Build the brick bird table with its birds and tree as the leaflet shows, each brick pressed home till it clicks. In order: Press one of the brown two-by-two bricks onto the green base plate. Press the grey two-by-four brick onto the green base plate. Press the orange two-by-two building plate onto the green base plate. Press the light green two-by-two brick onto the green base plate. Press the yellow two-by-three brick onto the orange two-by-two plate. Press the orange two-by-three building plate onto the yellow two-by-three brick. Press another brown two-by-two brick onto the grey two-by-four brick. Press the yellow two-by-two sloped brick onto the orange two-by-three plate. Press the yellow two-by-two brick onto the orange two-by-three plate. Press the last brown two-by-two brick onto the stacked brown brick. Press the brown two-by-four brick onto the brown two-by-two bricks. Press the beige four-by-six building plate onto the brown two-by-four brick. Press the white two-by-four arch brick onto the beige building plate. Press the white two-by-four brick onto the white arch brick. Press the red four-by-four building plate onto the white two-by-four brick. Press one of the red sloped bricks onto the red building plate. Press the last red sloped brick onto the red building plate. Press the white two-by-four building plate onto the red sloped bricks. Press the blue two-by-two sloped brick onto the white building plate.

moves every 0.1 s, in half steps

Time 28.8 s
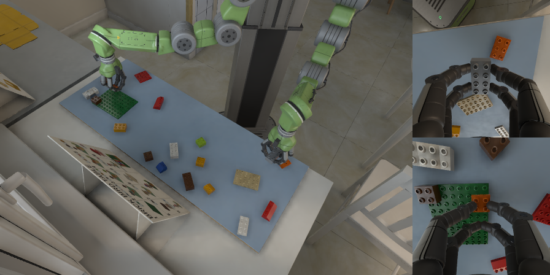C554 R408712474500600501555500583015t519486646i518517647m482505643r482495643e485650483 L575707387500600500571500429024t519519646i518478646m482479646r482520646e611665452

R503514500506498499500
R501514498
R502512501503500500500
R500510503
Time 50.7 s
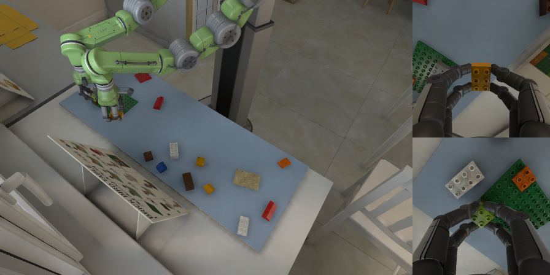C554 R388712459501600501598499521003t519491645i518511645m482511646r482490645e439642516 L421699423500600500502500400024t519520646i518479646m482479646r482520646e487652459

Rt497526484i505463475m505461472r504540471 L502498501
Rt497527483i505461473m504460470r504541469
Ri505461473m505460470r504541469
Ri505461473m505460470r504541469
R503506503i505461474m505460471r504541470
R503512503i505461474m505460471r504541470
R503518503i505461474m505460471r504541470
R503524503i505461474m505460471r504541470
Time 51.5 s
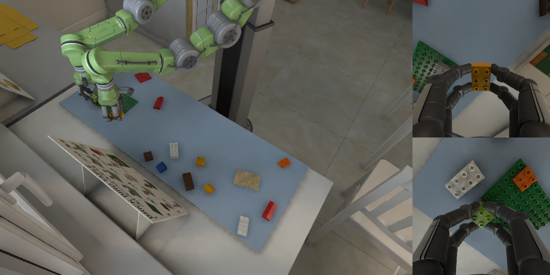C554 R388713459501600500598499521003t519491645i518511645m482511646r482490645e438642516 L421699424500600500502500400024t519520646i518479646m482479646r482520646e487652459

R503522503t499528483i500460472r500540472
hold
hold
R503512503
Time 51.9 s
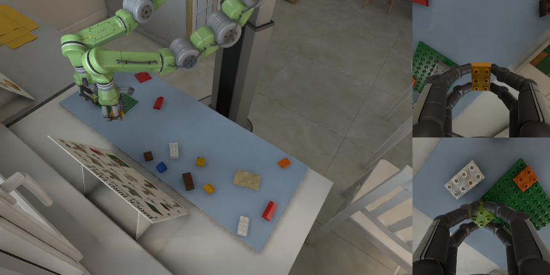C554 R388713459501600500598499521003t520492645i518511645m482511646r482490645e438641516 L421699424500600500502500400024t519520646i518479646m482479646r482520646e487652459

R505504504t499521488i500468481m500468481r500532481
R503500503t500507497i500488495m500488495r500512495 Lt499471485i500542474
R503498503t500499500i500501500m500501500r500499500
Rm500501500
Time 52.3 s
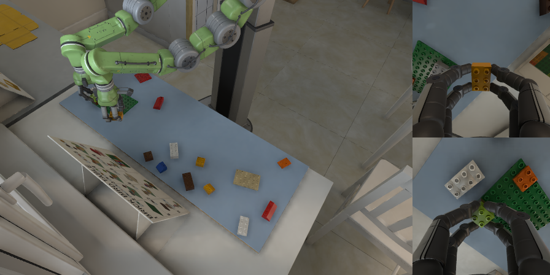C554 R388712459502600501598498521005t521491645i518512646m482512646r482489646e438642516 L420700423500600500502500400024t518520646i518479646m482479646r482520646e487652459

Rt499498500i500501500m500501500r500498500
R503498503t499498500i500501500m500502500r500498500
Rt499494500i500505500m500506500r500495500
R503490503t499487500i500512500m500512500r500488500
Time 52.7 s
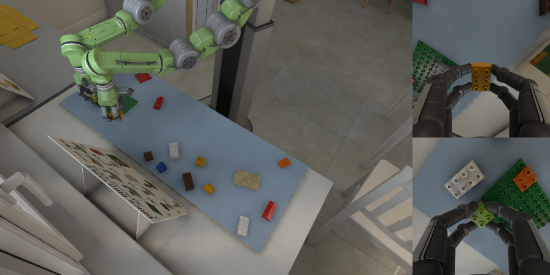C554 R388712459502600501598498521014t520485646i518516646m482516646r482485646e438642516 L420699423500600500502500400024t518520646i518479646m482479646r482520646e487652459

R503480503t499486500i500513500m500512500r500487500
R503466503t499492501i500507501m500507501r500493501
R501456508500498500500t499499501m500502501 L502494504
R494452536500490500500m500499500 L498478519500504500500
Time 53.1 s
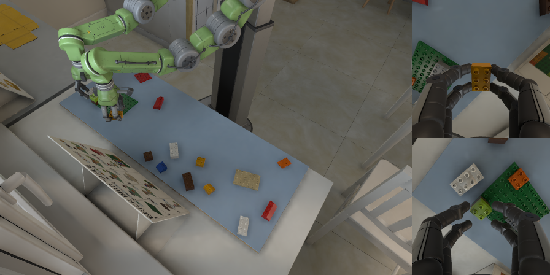C554 R388705460501600500597499522033t518475647i518525647m482525647r482475647e439642517 L420699424500600500502500400024t518520646i518479646m482479646r482520646e487652459

R484454570500480500500i500499500r500501500 L491464539500510500500
R474462603500464500500 L480466577500524500500
R468470624500450500500 L472478609500536500500
R465482634500446500500 L467502628500544500500
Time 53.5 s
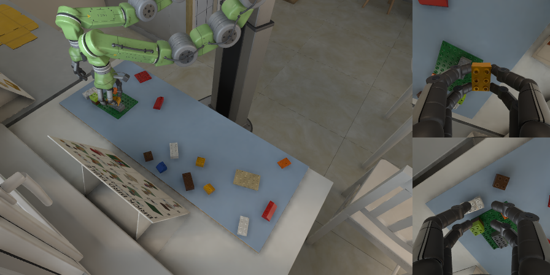C554 R381697482500600499587500549032t518476647i518524647m482524646r482476647e440646529 L415693441500600500482500402024t518520646i518479646m482479646r482520646e485651465

R466494630500448500500 L466526630500548500500
R471506611502460501500 L467546628500550500500
R477514585503474500500 L469554622502546501500
R487518554503486500500 L474552601502534501500
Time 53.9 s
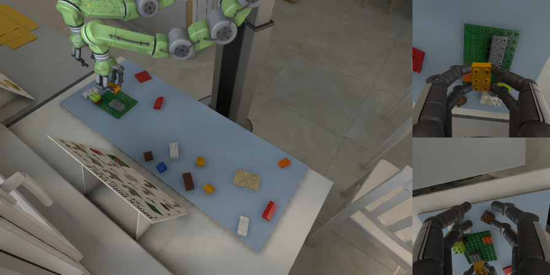C554 R375699503500600499572500569032t518476647i518524647m482524646r482476647e441649542 L407703468501600499450500414024t518520646i518479646m482479646r482520646e483654478

R494514529 L482544576502520501500
R500506513 L488532549
L496518527
L500506510
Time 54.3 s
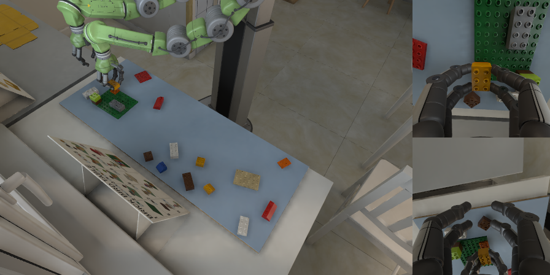C554 R374701506500600500571500570032t518476647i518524647m482524646r482476647e441650543 L405709477501600500445500417024t518520646i518479646m482479646r482520646e481655483

hold
hold
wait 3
R503498497 L503498497
hold
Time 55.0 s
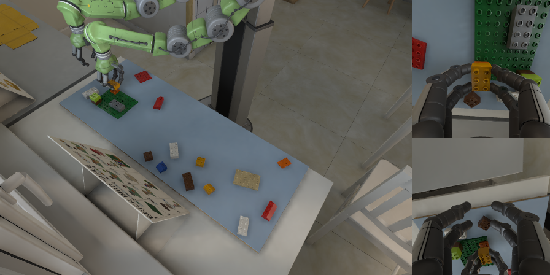C554 R374701505500600500571500570032t518476647i518524647m482524646r482476647e441650543 L404709477500600500445500416024t518520646i518479646m482479646r482520646e481655483

hold
hold
L509510495500502500500
L514520493500502497500
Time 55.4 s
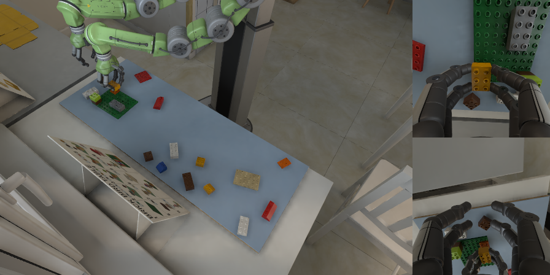C554 R374701505500600500571500570032t518476647i518524647m482524646r482476647e441650543 L405711476501600500444500417024t518520646i518479646m482479646r482520646e481655483

R504498498 L511520493
L505514497
L503512500
L503508500
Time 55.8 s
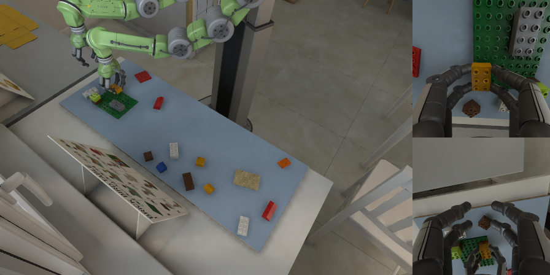C554 R374701505500600500571500570032t518476647i518524647m482524646r482476647e441650543 L406714476502600500444501417024t518520646i518479646m482479646r482520646e482656483

hold
hold
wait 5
L506510499
L506516499
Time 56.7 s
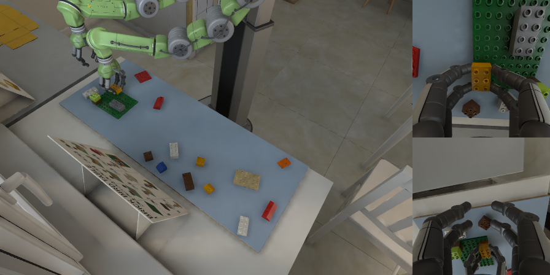C554 R374701505500600500571500570032t518476647i518524647m482524646r482476647e441650543 L406715476501600500444500417024t518520646i518479646m482479646r482520646e482657482

L506520499
L503522500
R500500500 L506522499
L506520499
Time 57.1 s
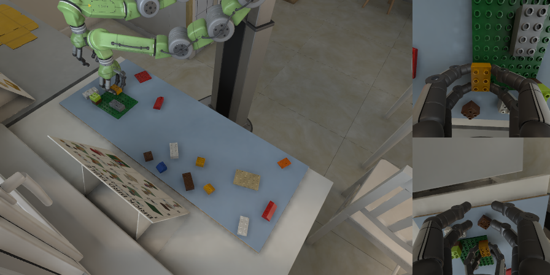C554 R375700505500600500571500570032t518476647i518524647m482524646r482476647e441650543 L406716476500600500444500417024t518519645i518479646m482479646r482519645e482656482

hold
hold
L506512499
L506504499t500478490i500534484m500534484r500468484
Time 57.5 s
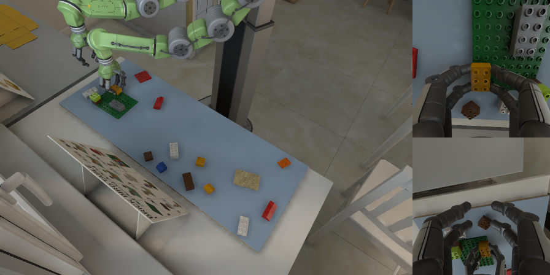C554 R374701505500600500571500570032t518476647i518524647m482524646r482476647e440650543 L406716476501600500444500417024t518519645i518479646m482479646r482519645e482656482

L506500499t500492497i500513496m500512496r500488496
L504500501t500501500i500500501m500500501r500499500
L504500501t500501500i500499500m500499500r500501500
Lt500501500i500499500m500499500r500501500
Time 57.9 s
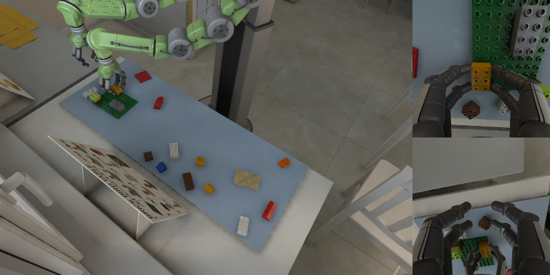C554 R374701505500600500571500570032t518476647i518524647m482524646r482476647e441650543 L406715476501600500444500417029t518522646i518477647m482477646r482522646e482657482

Lt500501500i500498500m500498500r500501500
L503498500t500505500i500495500m500495500r500505500
L503490500t500507500i500495500m500495500r500507500
L503480500
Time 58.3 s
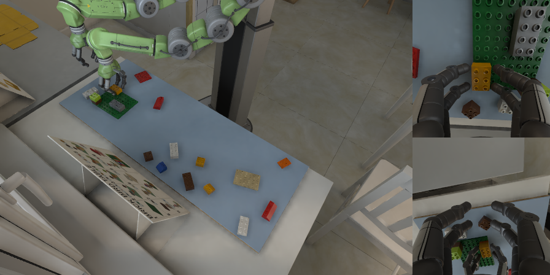C554 R374701505500600500571500570032t518476647i518524647m482524646r482476647e441650543 L406715476501600500444501417039t518528646i518472647m482472646r482527646e482657483

L503466500
L505456494t500498501i500503500m500503500r500498500
L518458466t500492501i500509500m500509500r500491500
R504498498 L538464432500502500500t500489500i500511500m500511500r500489500
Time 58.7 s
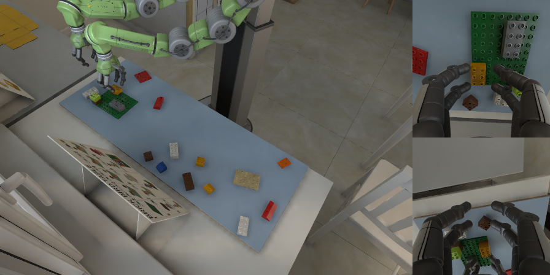C554 R374701505500600500571500570032t518476647i518524647m482524646r482476647e441650543 L408707471501600500444500417032t518524647i518476647m482476646r482524646e483656481

R517496488500498500500 L559470409500504500500t500497499i500505499m500504499r500496499
R532494477500494500500 L578472399500506500500t500487495i500520493m500519493r500481494
R548500467500490500500 L592476397500508497500t500497500i500502500m500503500r500497500
R556508460500486500500 L600480404500508497500t500493498i500511496m500510497r500490497
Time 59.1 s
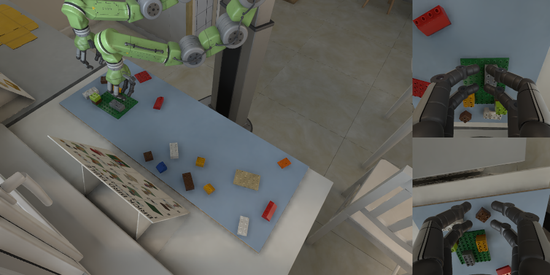C554 R381701500500600500568500574032t518476647i518524647m482524646r482476647e444651542 L425701451500600500440500420011t518515645i518488644m482488644r482513644e494659474

R553520464500486500500 L606484409498510499500t500485494i500521490m500521491r500479491
R540528473500488500500 L611488413498510499500t500501501i500500501m500499501r500500501
R524526483 L613492417500510497500t500506504i500489505m500490505r500510505
R512516492 L615496421500510497500t500508504
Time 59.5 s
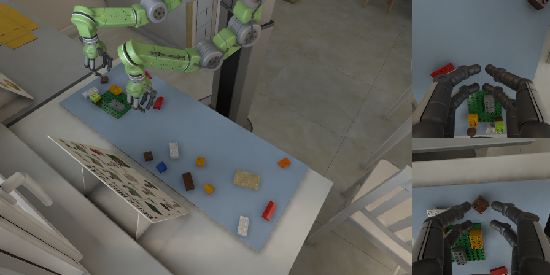C554 R389706495500600500562500578032t518476647i518524647m482524646r482476647e449654541 L449698433500600500435499424010t518515646i518489645m482488645r482513645e510661470

R504506498 L618496426500510497500
L621498429500510497500
L624498431500510497500
L624500434500512497500m500499500
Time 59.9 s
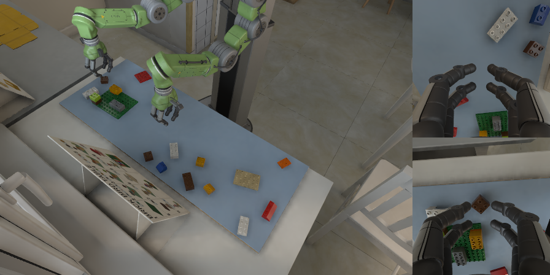C554 R389707495500600500562500578032t518476647i518524647m482524646r482476647e449655541 L474698418500600500430500429018t518517647i518483646m482483647r482517647e524660470

L626502438500512497500
Re498492499 L628504439498510499500
L629504441498510499500
L628504445500512497500
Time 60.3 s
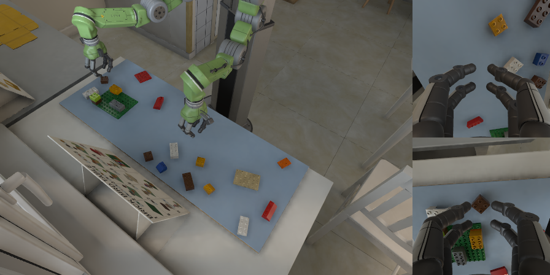C554 R389707494500600500562500578032t518476647i518524647m482524646r482476647e449654541 L501698406499600500424499435018t518517647i518483646m482483647r482517647e533659472

R502500501 L629508451500512497500
L633506452498510499500
L635508456498510499500
L635508459500510497500
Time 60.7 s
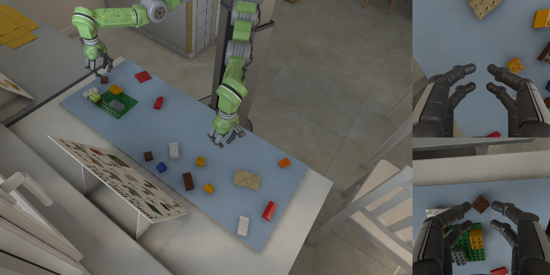C554 R389707494500600500562500578032t518476647i518524647m482524646r482476647e449654541 L529700396499600500419499441018t518517647i518483646m482483647r482517647e539657471

L636510464500510497500
L636510467498508499500
L637512473498508499500
L639512479500508497500
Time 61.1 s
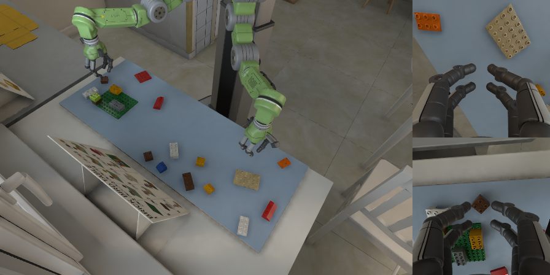C554 R389707494500600500562500578032t518476647i518524647m482524646r482476647e449654541 L557702390499600500416499446018t518517647i518483646m482483647r482517647e545656465

L638514489500506497500
L636516498498504499500
L616514507
L592512514
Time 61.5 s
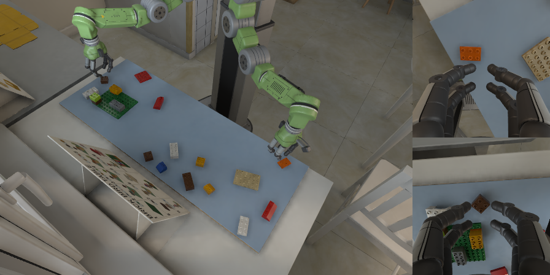C554 R389707494500600500562500578032t518476647i518524647m482524646r482476647e449654541 L583706390498600500415499448018t518517647i518483646m482483647r482517647e553655460

L561508514
L532504511
L513500506
hold
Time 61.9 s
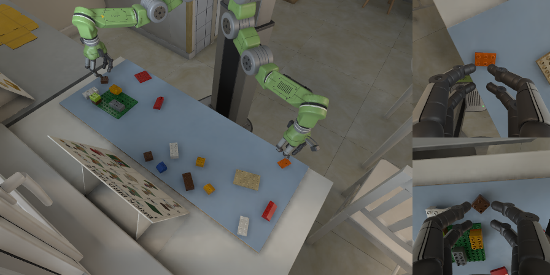C554 R389707494500600500562500578032t518476647i518524647m482524646r482476647e449654541 L589707392499600500415499448018t518517647i518483646m482483647r482517647e556655460

hold
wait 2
L500498503
R499500504 L498498506
hold
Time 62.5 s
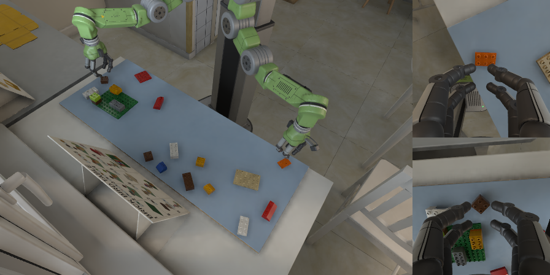C554 R389707495500600500562500578032t518476647i518524647m482524646r482476647e449654541 L589707392499600500415500448018t518517647i518483646m482483647r482517647e555655460

hold
hold
hold
R502526501500496500500 L500526503500502500500
R500552500500492500500 L499550502500504500500
